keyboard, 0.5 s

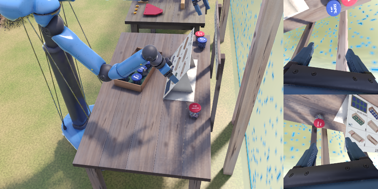R 91 1002 1124, 49 85 20, -37 0 93, 77. L 359 1006 1782, 41 83 -37, 67 0 74, 88. Base. Camera 1304, -5 71 70, 100 7 0

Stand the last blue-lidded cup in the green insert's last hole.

B 5 -3 -0.8
